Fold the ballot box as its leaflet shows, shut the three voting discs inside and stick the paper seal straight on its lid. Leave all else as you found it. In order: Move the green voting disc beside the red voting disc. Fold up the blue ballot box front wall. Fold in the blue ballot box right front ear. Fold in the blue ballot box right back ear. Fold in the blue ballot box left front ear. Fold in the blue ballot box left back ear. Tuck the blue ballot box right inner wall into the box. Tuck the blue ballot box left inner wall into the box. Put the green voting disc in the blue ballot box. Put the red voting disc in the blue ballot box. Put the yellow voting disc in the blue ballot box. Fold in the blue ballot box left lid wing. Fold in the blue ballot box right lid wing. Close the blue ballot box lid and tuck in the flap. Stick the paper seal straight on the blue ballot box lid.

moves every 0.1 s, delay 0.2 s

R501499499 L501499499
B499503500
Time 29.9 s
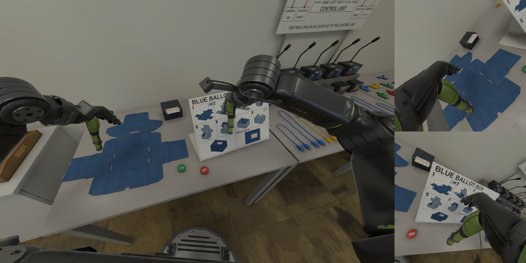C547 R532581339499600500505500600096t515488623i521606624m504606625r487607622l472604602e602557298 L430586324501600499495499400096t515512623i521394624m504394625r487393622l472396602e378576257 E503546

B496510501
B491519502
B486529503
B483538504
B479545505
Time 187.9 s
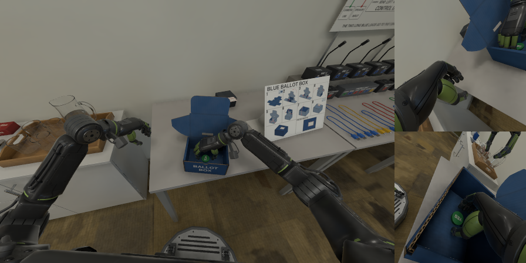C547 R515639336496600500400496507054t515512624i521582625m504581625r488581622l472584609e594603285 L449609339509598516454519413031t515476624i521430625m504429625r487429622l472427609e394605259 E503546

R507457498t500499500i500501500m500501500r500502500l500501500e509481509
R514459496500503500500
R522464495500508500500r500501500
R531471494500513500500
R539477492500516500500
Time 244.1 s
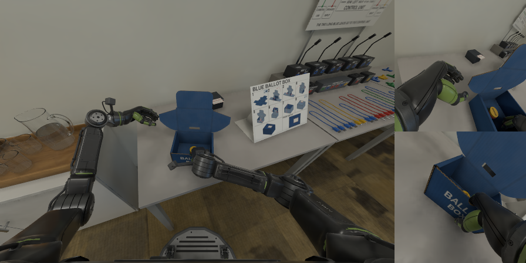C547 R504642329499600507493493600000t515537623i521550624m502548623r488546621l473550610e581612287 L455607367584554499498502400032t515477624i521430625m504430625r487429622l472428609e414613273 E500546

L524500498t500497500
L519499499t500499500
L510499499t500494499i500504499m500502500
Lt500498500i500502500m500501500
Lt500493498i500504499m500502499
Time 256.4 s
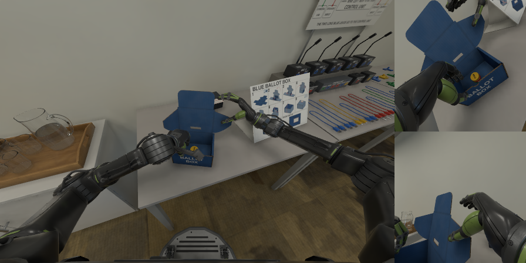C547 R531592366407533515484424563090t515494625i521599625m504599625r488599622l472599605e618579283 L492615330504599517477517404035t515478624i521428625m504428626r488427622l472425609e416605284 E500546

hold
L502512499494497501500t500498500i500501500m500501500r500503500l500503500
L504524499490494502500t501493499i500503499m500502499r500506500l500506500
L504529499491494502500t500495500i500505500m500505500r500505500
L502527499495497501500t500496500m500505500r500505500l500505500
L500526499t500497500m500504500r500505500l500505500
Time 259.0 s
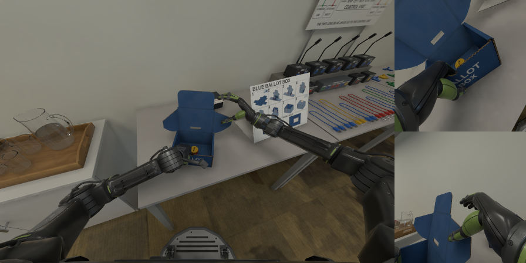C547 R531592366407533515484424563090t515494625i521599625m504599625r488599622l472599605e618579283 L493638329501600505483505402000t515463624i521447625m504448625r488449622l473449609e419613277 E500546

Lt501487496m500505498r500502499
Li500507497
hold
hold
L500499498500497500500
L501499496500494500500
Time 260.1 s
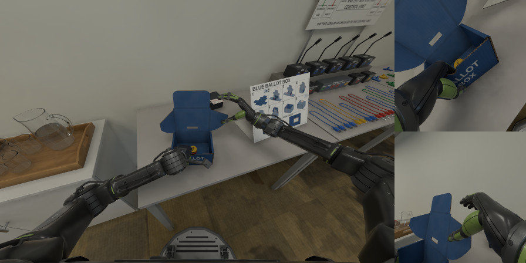C547 R531592366407533515484424563090t515494625i521599625m504599625r488599622l472599605e618579283 L494638328500600504492504400000t515460624i521446625m503448625r487449621l473450609e421613278 E500546

L499499499500498500500
hold
hold
L500500499t500489496i499505499
L500502499t500491497i499504499
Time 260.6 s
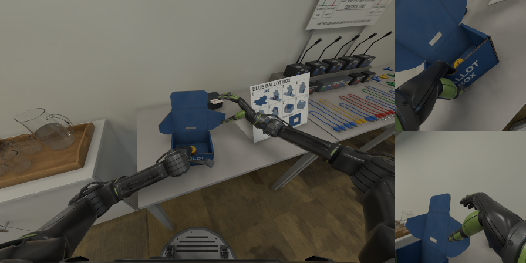C547 R531592366407533515484424563090t515494625i521599625m504599625r488599622l472599605e618579283 L494638327500600504498504400000t515460624i521446625m503448625r487449621l473450609e423615278 E500546

L499505499t499492497
L499507499t500493498m501504498
L499509499t500494498i500503499
L499509499i500502499
L499507499t500494498m500503499r501500500
L498505498m500502499
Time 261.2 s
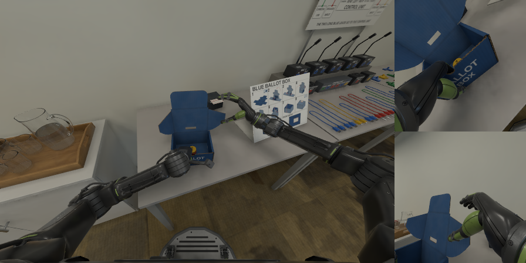C547 R531592366407533515484424563090t515494625i521599625m504599625r488599622l472599605e618579283 L494640328500600505498505400000t515461624i520447625m504449625r487450621l473450609e423615277 E500546

Lt500494498
hold
Lt500495499r499500500
Li500502500
L499506499
L499508499
L498509498
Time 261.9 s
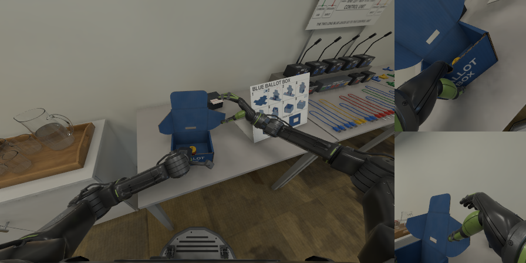C547 R531592366407533515484424563090t515494625i521599625m504599625r488599622l472599605e618579283 L494641328500600505498505400000t515461624i520446625m504448625r487449621l473450609e423615277 E500546

L498510498
L498511498
Lt501494498m500501500
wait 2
Lt502483494i500505498m500503499r501502499
Lt504470486i500513494m501507497r501503499l500501500
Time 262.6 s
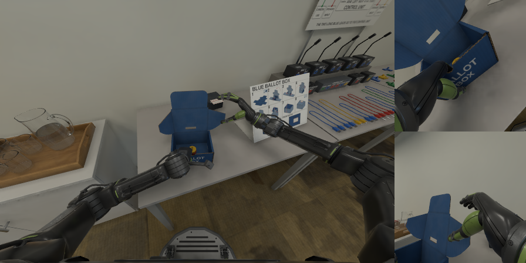C547 R531592366407533515484424563090t515494625i521599625m504599625r488599622l472599605e618579284 L494641329501600506498506400000t515462624i520448625m504449624r488450621l473450609e423616277 E500546

Lt506459476i499519490m501510495r501505498l500501499
L499511497
Lt506460476
Li498519490
hold
R496499506500498500500t500502500i500499500m500499500r500499500
R489498516500495501500t500507501i500496501m500497500
R482498518501495501500t500502500i500499500m500499500
R476499509501497500500t500499499
R474499500
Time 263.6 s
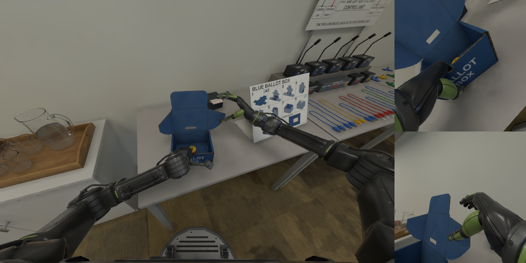C547 R529591369406532512482424562086t515497625i521598626m504598625r488599621l472599605e614579288 L494641329501600506498506400000t515460624i521448624m504450624r488451621l473451608e423616277 E500546

R473499497501500500500
R473499497t500499500
R473499498502501500500
R479500499506501499500t500504501i500499500m500499500r500496500l500497502
R489500500512501499500t501512501i500495501m500497500
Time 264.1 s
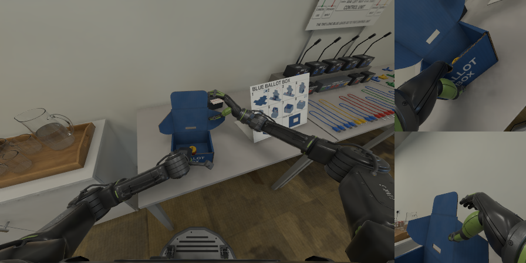C547 R516591370406531510480422560087t515496624i521598626m504598625r488599621l472599605e607581293 L494641328501600506498506400000t515461624i521448624m504450624r488451621l473451608e423616277 E500546

R497499502516502498500t500504500i500499500m500498500
R499499502518502498500t500512501i500494501m500496501
R498500503515503497500t499513500i500492500m500494500r500499500
R497500504510504495500t497513500l500499500
R496501505507505493500t497519499i500491500m500494499r500498500l500498501
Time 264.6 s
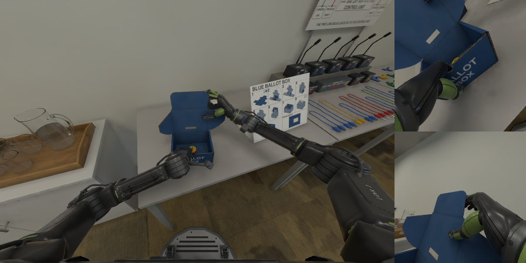C547 R510591371407530519480411542077t518502625i520595626m504595625r488595621l472596607e602586294 L494641328501600506498506400000t515460624i521448624m504450624r488451621l473451608e423616277 E500546

R497501506506506493500t495515499i501493500
R496502505506506493500t493511499m500496500r500496500l500497501
R496504505506506493500t492504499i501497500m500499500
R496506505506507494500t492501499l500498501
R497508504507508496500t492496500i501499500r500498500l500498501
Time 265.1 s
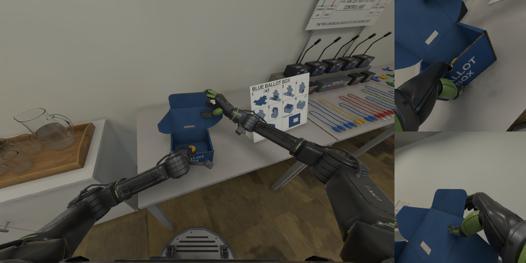C547 R509592373412536530474409533057t524514625i520586626m504587625r488592621l472593608e602587294 L494641329501600506499506400000t515460624i521447625m504450624r488451621l473451608e423616277 E500546

R498509502510507498500t491497500i502499500m500499500r500493500l500493501
R498509498513505499500t491501500i502497500m500498500
R498508495515503499500t492512498i502492500m500495500r500492500l500493500 L499512496
R498508495515502500500t493522495i501485499m500492499r500495500l500496500
R499507496514501500500t494529491i501480498m500489499r500495500l500496500
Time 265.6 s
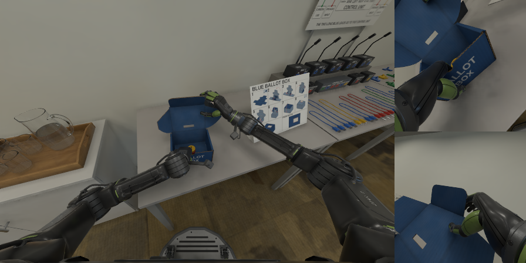C547 R510594375417533546474406520049t525521624i519585625m504585625r488584621l472585609e600595290 L494641329501600506499506400000t515460624i521447625m504450624r488451621l473451608e423616277 E500546

R499507497513501500500r500496500l500497500
R499508497511500500500t498515495i500483497m500490499r500492500l500493500
R499510497510500500500t498502501i500486498r500491500l500492500
R500510498509501499500t498497503m500495500r500492500l500492500
R500511498507501499500t497472509i501494501m499501502r500498500l500497500
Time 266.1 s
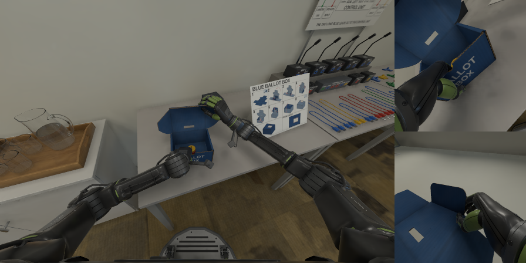C547 R510595373417519552476403498006t518551615i520574625m505571623r488575622l472577609e596600289 L494641329501600506499506400000t516460624i521447625m504450624r488452621l473451608e423616277 E500546

R499510499504500499500t497468509i501493500
Rt496464508i502491499
Rt494467506i502489499
Rt492472502i502488498
Rt492480500i501488498
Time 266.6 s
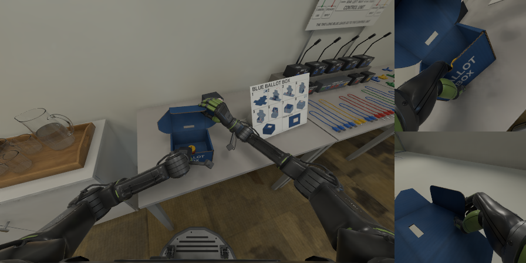C547 R510597372417514554477403489029t520529623i520576626m503571626r488571622l472572609e595602289 L495641329501600506499506400000t516460624i521447625m504450624r488452621l473451608e423616277 E500546

Ri500489498 L498512496
Rt493492500i500491498
R500500501500500500500t494495500
Rt494497500
Rt494500500i500495499
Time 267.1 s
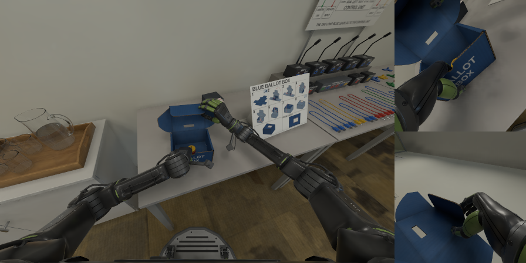C547 R510597372417514554477403489041t515513625i522568625m503571625r488571622l472572609e595602289 L495641329501600506498506400000t516460624i521447625m504450624r488452621l473451608e423616277 E500546

Rt494503500i500496499
Rt495505500i499497499
R500502501t496506500
R501505501500500499500t497506499i499498499
R502506501t499506499
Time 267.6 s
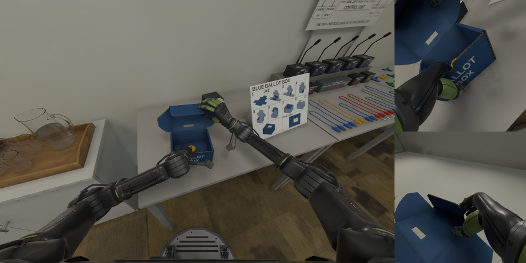C547 R510597372417514554477403489038t513516625i522567625m503571625r488571622l472572609e595602289 L495641329501600506498506400000t516460624i521447625m504450624r488452621l473451608e423616277 E500546

R502505500500500499500t500504499i500497499
R501503500t502503500
Rt504501500
Ri500494499
hold
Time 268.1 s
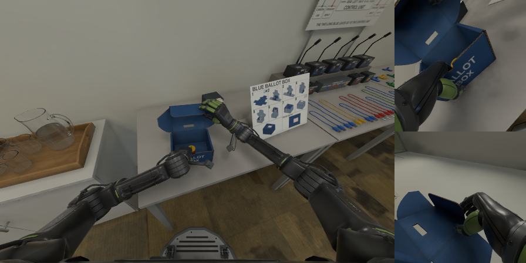C547 R510598372417514554476404488032t512524624i521571625m503571625r488571622l472572609e594602289 L495641329501600506498506400000t516460624i521447625m504450624r488452621l473451608e423616277 E500546

Ri499493499
Ri499493499
hold
R500501501497500499500t500491500i500502499m501508500r500508500l500509500
R499498503491500499500t500490500i500506500m501510500r500510500l500511500
